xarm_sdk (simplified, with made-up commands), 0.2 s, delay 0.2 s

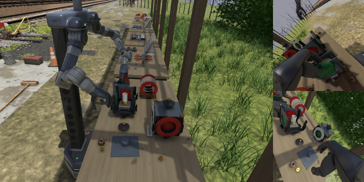R 294 -571 302, 0 0 -100, 87 50 0, 58, tips 15 10 124, 24 83 125, 6 83 125, -10 40 66, -21 39 59. L 341 57 162, 0 -10 -100, -2 100 -10, 19, tips 15 -37 125, 26 -71 126, 9 -72 125, -10 -43 56, -21 -42 51. Base. Camera 480 -1352 841, 0 87 -48, 100 3 5
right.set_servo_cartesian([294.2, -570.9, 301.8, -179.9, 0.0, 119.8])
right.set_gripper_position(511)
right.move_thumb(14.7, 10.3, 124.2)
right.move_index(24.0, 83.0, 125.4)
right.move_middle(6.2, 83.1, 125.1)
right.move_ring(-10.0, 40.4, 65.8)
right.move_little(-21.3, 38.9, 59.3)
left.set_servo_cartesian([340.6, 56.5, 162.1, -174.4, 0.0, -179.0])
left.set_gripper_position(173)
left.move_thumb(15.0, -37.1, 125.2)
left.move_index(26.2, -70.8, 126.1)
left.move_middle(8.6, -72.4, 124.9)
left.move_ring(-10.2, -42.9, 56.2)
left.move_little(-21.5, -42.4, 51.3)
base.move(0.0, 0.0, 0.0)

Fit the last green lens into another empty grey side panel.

right.set_servo_cartesian([294.1, -571.3, 301.6, -179.9, 0.0, 119.8])
right.set_gripper_position(507)
right.move_thumb(14.7, 10.4, 124.3)
right.move_index(24.0, 83.1, 125.4)
right.move_ring(-10.0, 40.2, 65.5)
right.move_little(-21.0, 38.9, 59.5)
left.set_servo_cartesian([340.3, 57.8, 141.5, -174.3, -0.1, -179.0])
left.set_gripper_position(42)
left.move_thumb(14.7, -41.6, 124.0)
left.move_index(26.2, -70.7, 126.1)
left.move_middle(8.4, -73.1, 124.7)
left.move_ring(-10.5, -42.4, 56.0)
left.move_little(-21.6, -42.3, 51.1)
base.move(0.0, 0.1, 0.0)
